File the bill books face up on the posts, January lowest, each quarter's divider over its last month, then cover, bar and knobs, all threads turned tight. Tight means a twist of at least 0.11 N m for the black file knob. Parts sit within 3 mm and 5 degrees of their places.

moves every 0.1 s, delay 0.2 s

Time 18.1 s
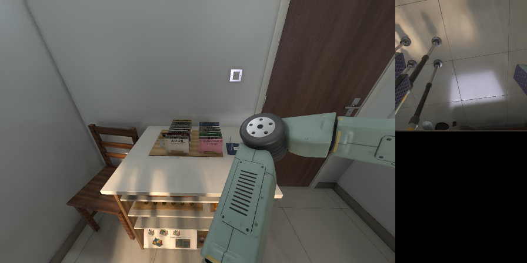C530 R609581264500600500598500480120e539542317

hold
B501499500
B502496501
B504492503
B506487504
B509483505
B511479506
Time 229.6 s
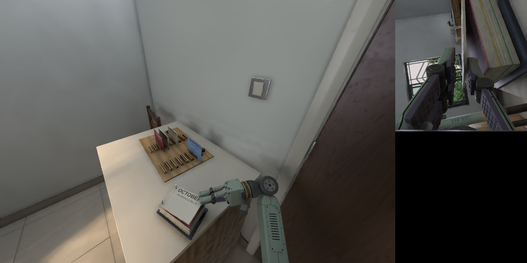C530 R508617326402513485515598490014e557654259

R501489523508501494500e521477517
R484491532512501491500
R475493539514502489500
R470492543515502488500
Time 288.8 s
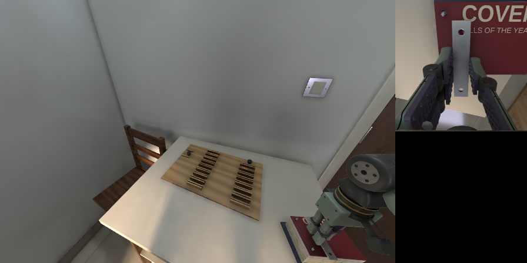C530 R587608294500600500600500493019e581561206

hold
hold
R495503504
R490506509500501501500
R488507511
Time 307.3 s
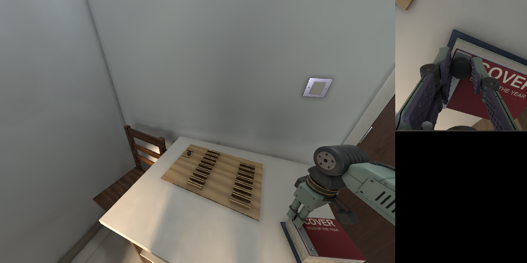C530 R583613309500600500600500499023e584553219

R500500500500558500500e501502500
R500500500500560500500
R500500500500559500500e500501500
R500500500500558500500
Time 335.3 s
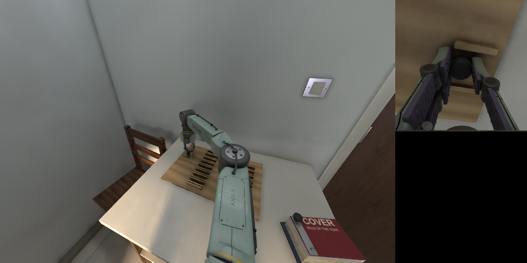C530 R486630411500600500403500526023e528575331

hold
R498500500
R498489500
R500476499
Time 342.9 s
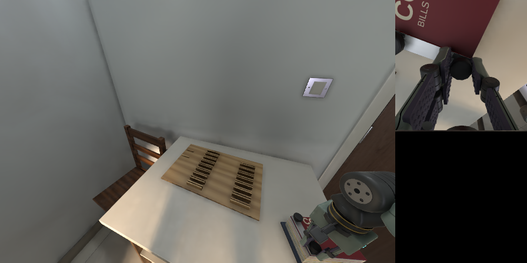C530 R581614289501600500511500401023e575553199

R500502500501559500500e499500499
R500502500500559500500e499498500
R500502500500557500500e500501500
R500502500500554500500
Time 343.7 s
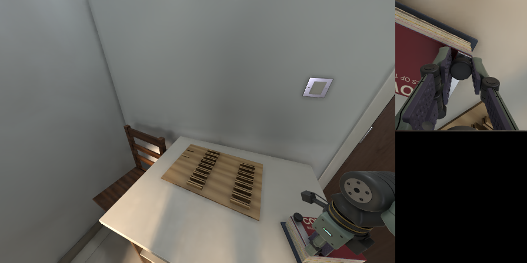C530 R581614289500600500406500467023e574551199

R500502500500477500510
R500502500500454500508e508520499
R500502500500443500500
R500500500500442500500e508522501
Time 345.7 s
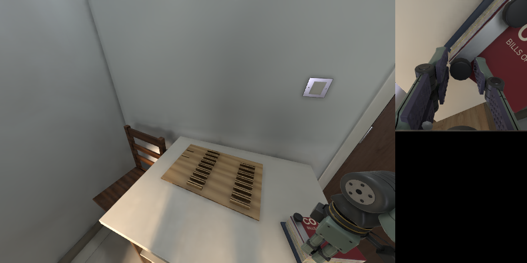C530 R581614289500600500558500582031e580567200

R500500500500441500500e500500500
R500499500500442500500e499497500
R500500500500441500500e501503502
R500500500500450499489e500501500
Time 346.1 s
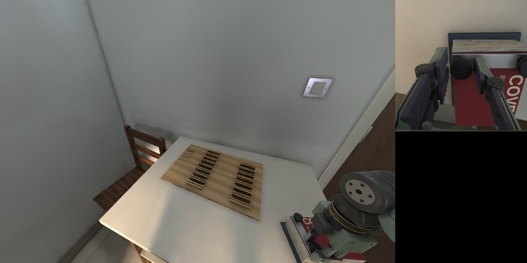C530 R581614289500600500487500599031e580567200

R500500500500488500500e498493500
R500499499500531500500e495483499
R500500500500554500500e493478497
R500500500500559500500
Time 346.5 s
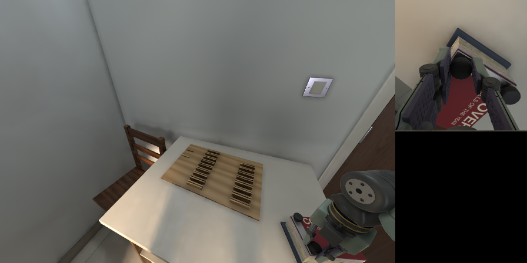C530 R581614289500600500467500595024e579565199

R500500500500558501496e492477498
R500500500500558500500
R500500500500558500500
R500500500500559500500e497493500
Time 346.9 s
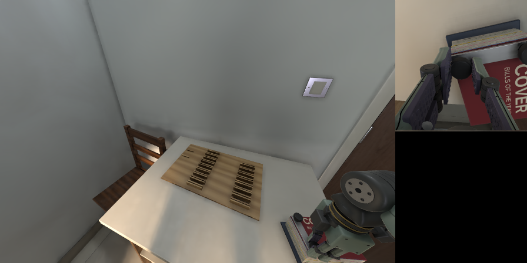C530 R581614289500600500558500582023e576556199

R500500500500558500500
R500499500500557500500e501502500
R500499500501559500500
R500499500501558500500e501504499
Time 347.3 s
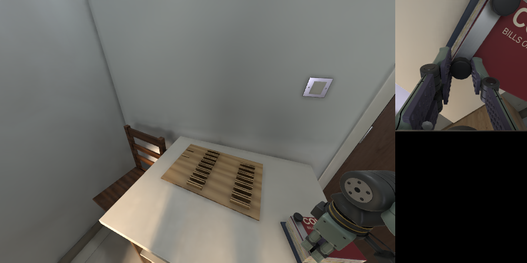C530 R581614289500600500597500522023e575553199

R500499501500558500500
R500499501500558501500e501501501
R500499501501558500500
R500499501501558500500e501503499
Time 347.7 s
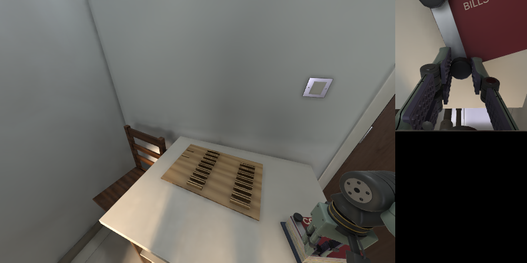C530 R581614289500600500582500442023e575553199

R500499501501559500500
R500499501501559500500e502505500
R500499501501558500500
R500499501501559500500e501505499
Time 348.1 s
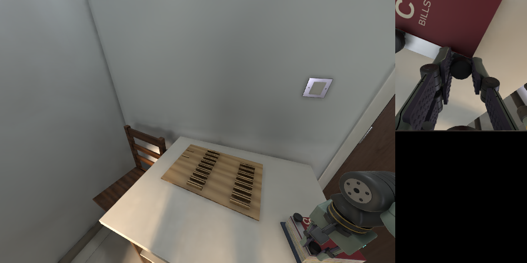C530 R581614289500600500513500401023e575553199

R500499500501558500500
R500499500501559500500e499500499
R500499500501559500500e498497499
R500499500500555500500
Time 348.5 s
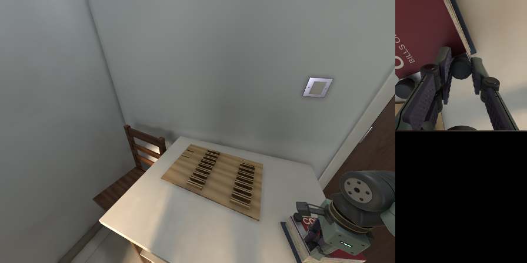C530 R581614289500600500435500424023e574552199

R500499500500535500500
R500499500500515500500
hold
hold
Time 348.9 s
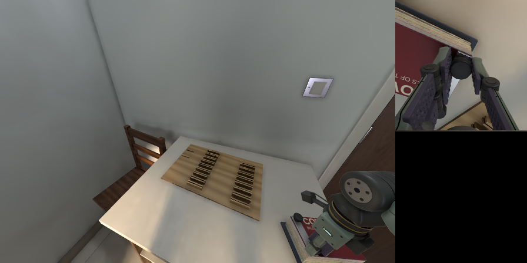C530 R581614289500600500406500467023e574550199

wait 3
R500498500
hold
hold
R500498500500477500510
R500498500500453500508
R500498500500442500500e509523499
R500500499500441500500
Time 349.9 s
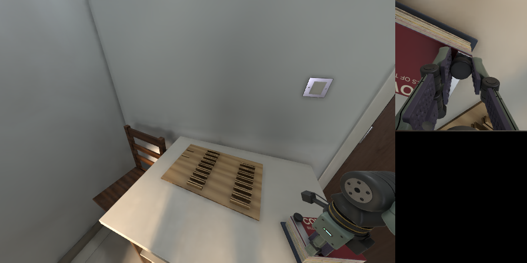C530 R581613289500600500420500440029e575554199

R500501499500443499500e507522501
R500501500500442500500
R500500501500441500500e507520504
R500500500500442500500e504512503
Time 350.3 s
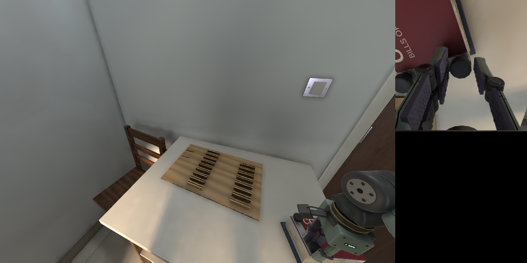C530 R581613289500600500492500400031e579564199

R500500500500442499500e500500500
R500500500500441499500e501502501
R500500500499442499500e501500502
R500501500500442500500e500500500
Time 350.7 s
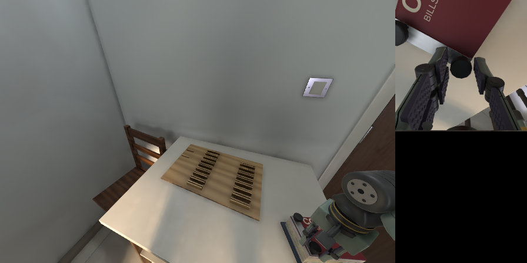C530 R581613289500600500560500420031e580567199

R500500500500441500500e500500500
R500500500500442500500e499497499
R500500500500442499500e501503502
R500500500500442499500e500501500
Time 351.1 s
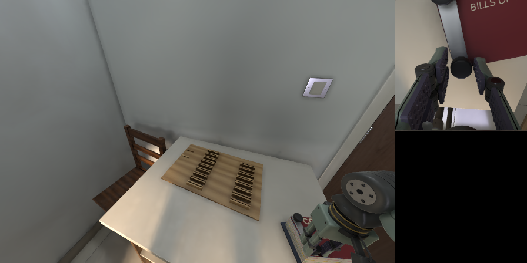C530 R581613289500600501600500492031e580567200

R500500500500441500500e500500500
R500500499499442500500e500499500
R500500500500442500500e499496500
R500500500500441500500e501503501
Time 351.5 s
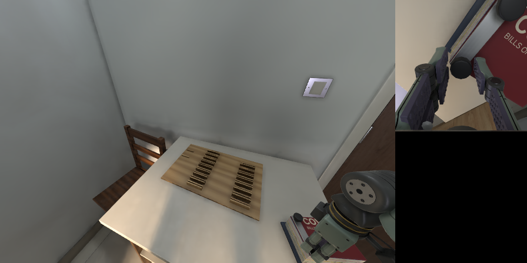C530 R581613289500600500573500568031e580568200

R500500500500442499500e500500500
R500500500500441500500e500500500
R500500500500443500500e500500500
R500500500500450500489e498494499
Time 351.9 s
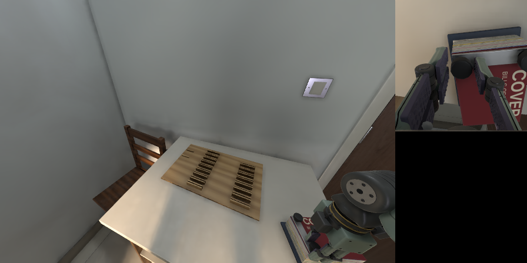C530 R581613289500600500487500599031e580567200

R500500500500487500500e496487498
R500500500500531500500e494481498
R500500500500554500500e492477496
R501500500500558500500
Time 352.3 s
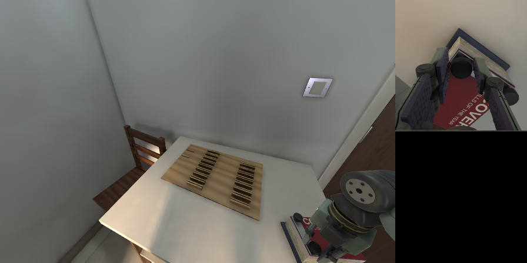C530 R581613289500600500468500595024e578563199

R500500500500559500500e491476499
R500500500500558500496
R500500499500559500500e497493499
R500500499500559500500
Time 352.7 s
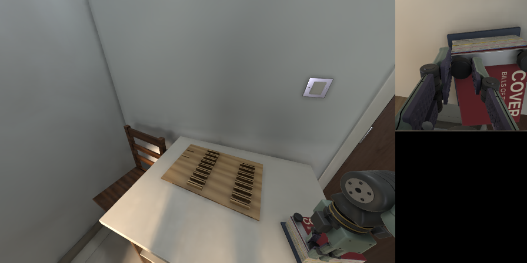C530 R581613289500600500548500588023e575553199

R500500499500558500500e500501500
R500500499500559500500
R500500499500558500500e501503500
R500499499500558500500
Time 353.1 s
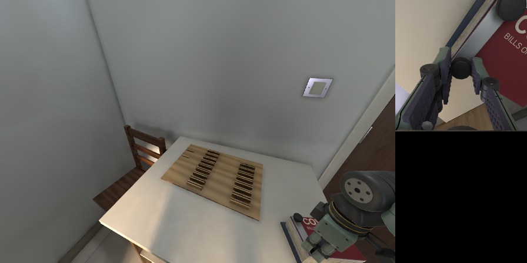C530 R581613289500600500597500522023e574552198

R500499499500558501500e502505500
R500499499500558500500
R500499499500558500500e501503500
R499499500500558500500
